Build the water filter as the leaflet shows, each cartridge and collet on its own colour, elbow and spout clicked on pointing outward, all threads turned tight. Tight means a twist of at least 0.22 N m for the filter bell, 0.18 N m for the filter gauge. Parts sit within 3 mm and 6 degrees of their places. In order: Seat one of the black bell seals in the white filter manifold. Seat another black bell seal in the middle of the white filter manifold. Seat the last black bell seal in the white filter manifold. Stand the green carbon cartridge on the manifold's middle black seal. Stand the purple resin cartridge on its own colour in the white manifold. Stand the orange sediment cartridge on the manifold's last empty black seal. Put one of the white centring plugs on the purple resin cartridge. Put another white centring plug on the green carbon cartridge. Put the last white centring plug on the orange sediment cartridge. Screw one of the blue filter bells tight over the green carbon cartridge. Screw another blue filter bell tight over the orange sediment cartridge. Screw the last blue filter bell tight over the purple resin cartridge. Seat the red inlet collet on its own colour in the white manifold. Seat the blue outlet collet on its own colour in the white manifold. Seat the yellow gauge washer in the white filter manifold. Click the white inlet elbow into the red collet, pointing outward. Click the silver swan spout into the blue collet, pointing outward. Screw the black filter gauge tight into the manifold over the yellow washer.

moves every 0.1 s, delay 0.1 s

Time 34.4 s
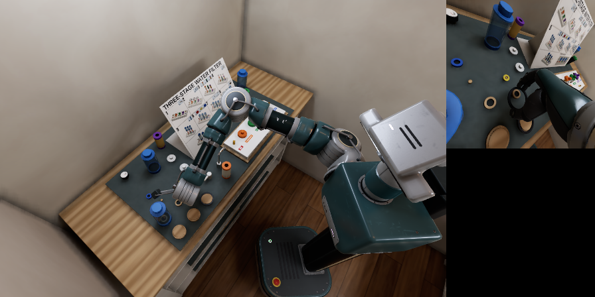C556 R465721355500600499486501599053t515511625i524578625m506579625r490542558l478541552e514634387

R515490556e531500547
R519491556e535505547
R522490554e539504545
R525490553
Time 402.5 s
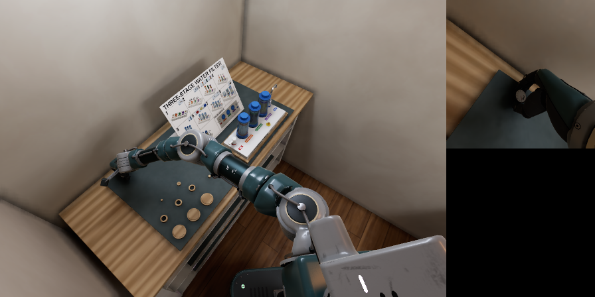C556 R391731370500600500420500560027t515526624i524568625m506568625r490540560l479540555e483641344

Rr500501497l500500498
hold
R503498498
R503497498r500501498l500501499
R504489499
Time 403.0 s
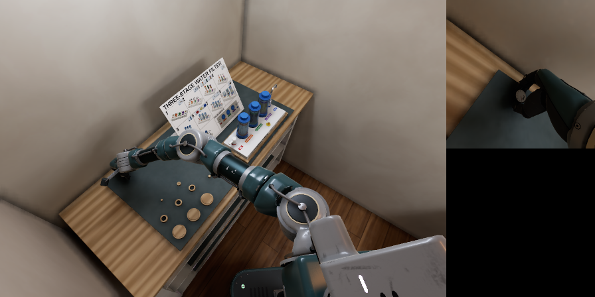C556 R391731370500600500420500560027t515526624i524568625m506568625r490541557l479540552e483640344

R507481499
R521478502500504500500
R538482505500507500500
R552486509500510500500
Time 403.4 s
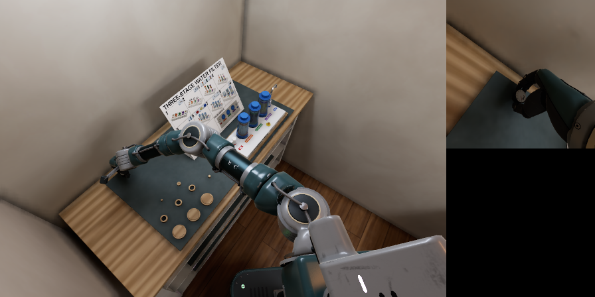C556 R394725370500600500421500561027t515526624i524568625m506568625r490542556l478541551e486635349

R558488510500512500500
R560490510500512500500e546487528
R560490510500512499500e545489523
R560491510499512499500
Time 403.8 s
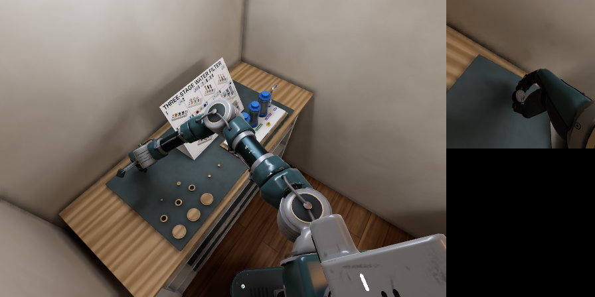C556 R418720375499600500433499574027t515526624i524568625m506568625r490542556l478541551e509627365

R561490511499513499500
R561491511500512499500
R560490511500512500500
R560491510500512500500e551498508
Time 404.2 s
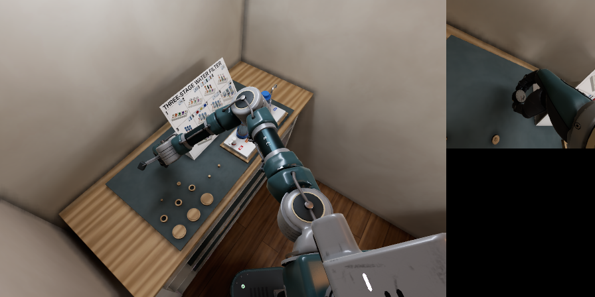C556 R439717380500600500445500583027t515526624i524568625m506568625r490542556l478541551e524625370

R560491510500512499500e553499503
R560490510500512499500e554500500
R560490511499512500500e554500497
R560490511500512500500
